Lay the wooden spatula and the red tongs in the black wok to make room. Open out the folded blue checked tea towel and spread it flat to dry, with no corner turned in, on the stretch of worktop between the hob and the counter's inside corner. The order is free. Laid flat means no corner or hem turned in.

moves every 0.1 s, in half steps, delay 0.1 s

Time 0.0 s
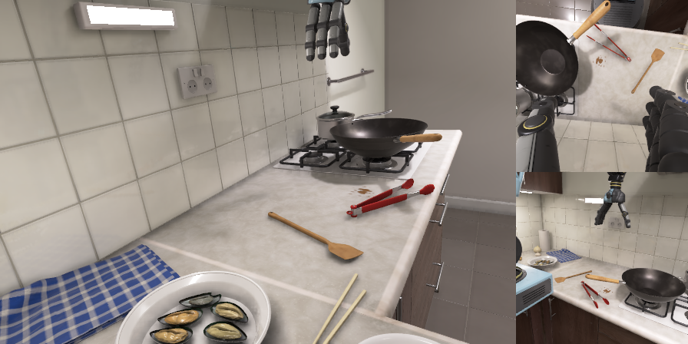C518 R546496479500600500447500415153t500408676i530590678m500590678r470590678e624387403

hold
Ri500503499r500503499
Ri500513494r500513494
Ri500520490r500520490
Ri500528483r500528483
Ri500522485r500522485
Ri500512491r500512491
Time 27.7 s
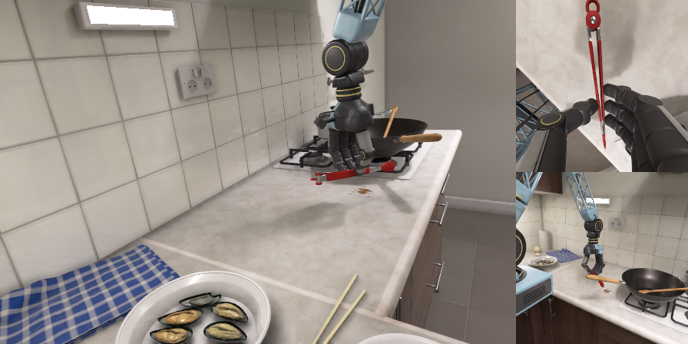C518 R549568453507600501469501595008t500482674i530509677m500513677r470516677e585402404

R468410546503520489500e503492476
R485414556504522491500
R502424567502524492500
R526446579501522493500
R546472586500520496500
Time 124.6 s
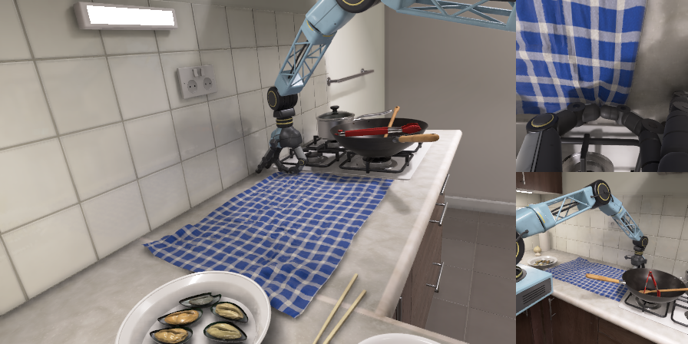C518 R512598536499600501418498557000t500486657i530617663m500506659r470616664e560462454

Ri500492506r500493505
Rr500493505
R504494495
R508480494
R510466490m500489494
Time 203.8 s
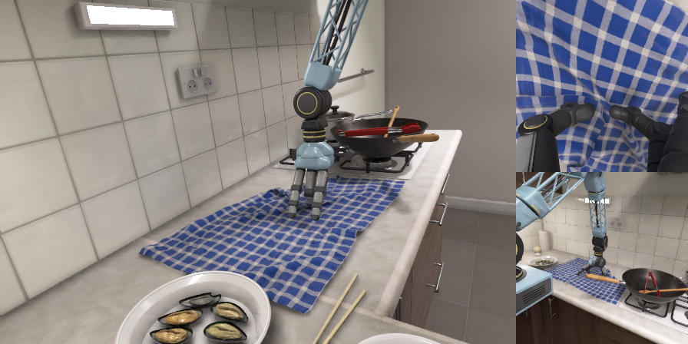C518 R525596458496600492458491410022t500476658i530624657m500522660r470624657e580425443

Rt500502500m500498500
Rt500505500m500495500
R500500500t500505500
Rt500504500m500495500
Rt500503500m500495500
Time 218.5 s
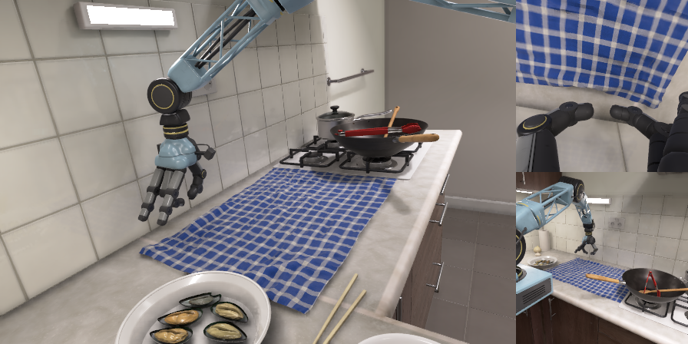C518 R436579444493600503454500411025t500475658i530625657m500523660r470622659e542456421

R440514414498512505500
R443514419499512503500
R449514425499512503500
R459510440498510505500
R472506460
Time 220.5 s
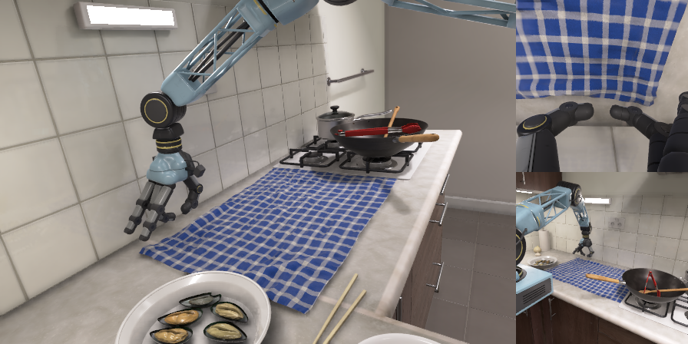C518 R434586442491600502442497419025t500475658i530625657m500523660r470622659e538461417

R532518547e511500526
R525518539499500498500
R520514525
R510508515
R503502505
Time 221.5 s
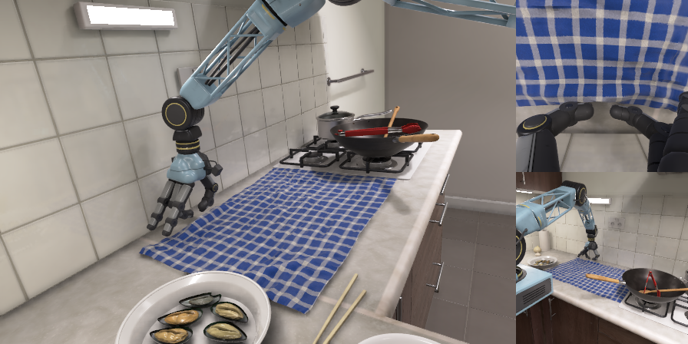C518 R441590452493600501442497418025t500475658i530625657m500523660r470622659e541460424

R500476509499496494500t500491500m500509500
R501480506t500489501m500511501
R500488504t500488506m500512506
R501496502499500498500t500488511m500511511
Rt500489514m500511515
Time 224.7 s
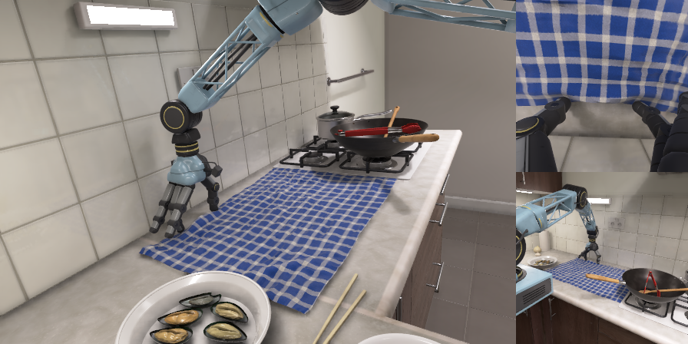C518 R441592453496600501444498417109t500433676i530625657m500565678r470622659e540465425

R500506500
R500500500
hold
hold
Rt500499500
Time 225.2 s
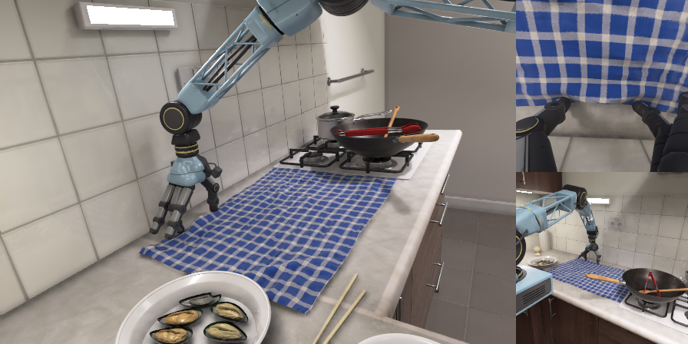C518 R441593453496600501444498417109t500433676i530625657m500565678r470622659e540465425

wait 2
Rm500501500
R499502503t500496499m500503500
R497504506
R495504507499500498500t500496499
R494502506t500497500m500502500
R491504505
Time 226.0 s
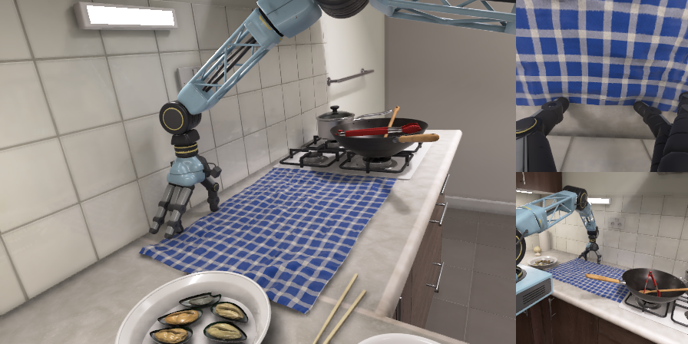C518 R441593454496600501444499417115t500429675i530625657m500568678r470622659e539467426

R491504505
R491504505
R491504505
R491504505
R493504504t500501500
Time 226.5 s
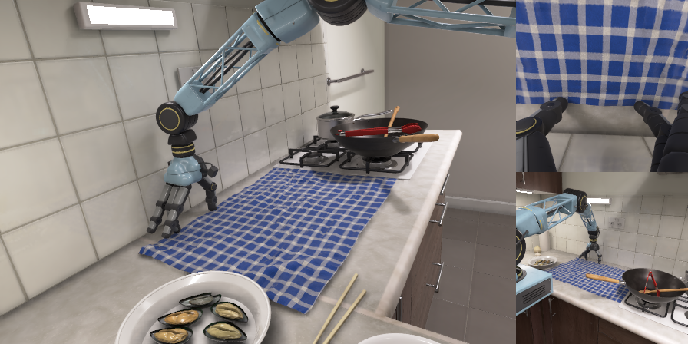C518 R438593456497600500444499417118t500428675i530625657m500568678r470622659e538470426

R495504503
Rt500501501
hold
Rt500501501m500501499
Rt500500501m500503499
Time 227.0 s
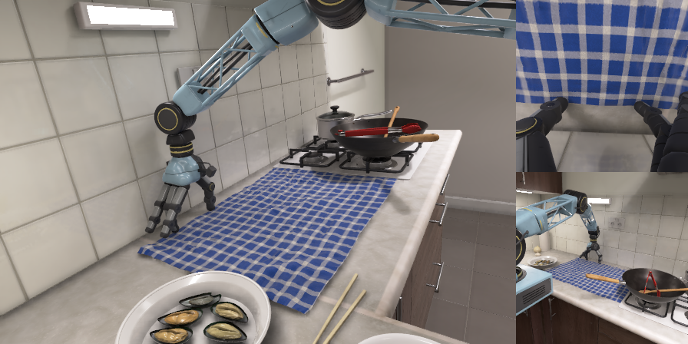C518 R437593456497600501444499417117t500428676i530625657m500568678r470622659e538471426

R498492501t500496500m500507499
R500474500t500491500m500512500
R496454488500500500500t500488499m500513500
R491442475t500492499m500507500
R486440457t500496500m500501500
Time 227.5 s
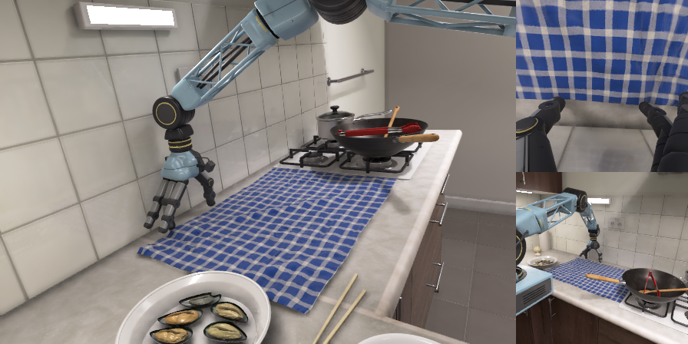C518 R437588456497600501444499417136t500421676i530625657m500580678r470622659e539468425

R483440448t500499500
R480436438500502500500
R478434433502502499500
R479440434
R481446440
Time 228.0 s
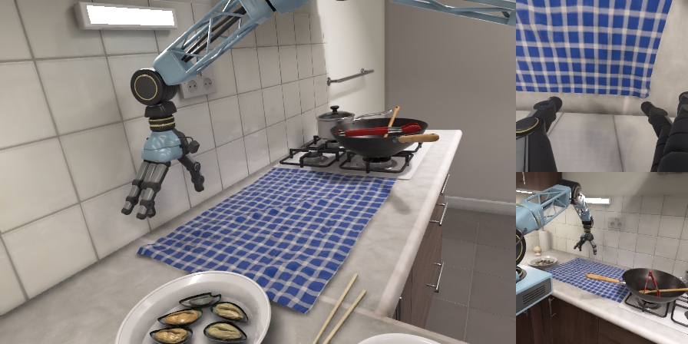C518 R432571441497600502443500418141t500417676i530625657m500581678r470622659e539458416

R484456454500502500500
R490466469
R495484482
R497496495
hold
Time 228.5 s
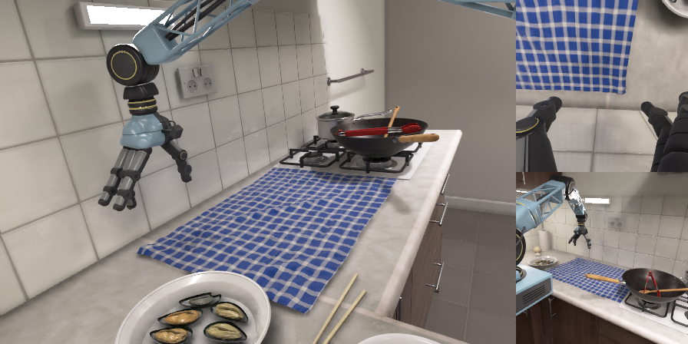C518 R429561430497600502442500418141t500417676i530625657m500581678r470622659e538454409

hold
hold
hold
hold
hold
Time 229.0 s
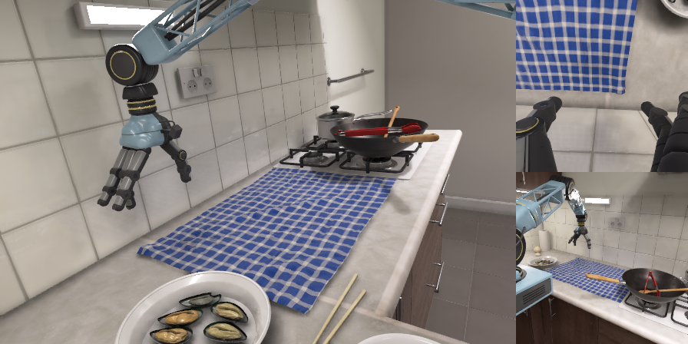C518 R428561430497600502442500418141t500417676i530625657m500581678r470622659e538454409

hold
hold
hold
hold
hold
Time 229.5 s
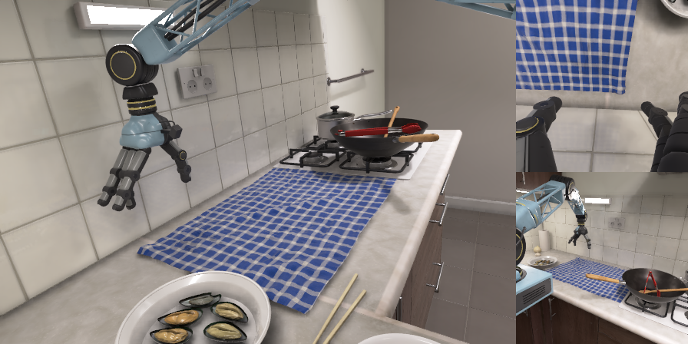C518 R428561430497600502442500418141t500417676i530625657m500581678r470622659e538454409

done
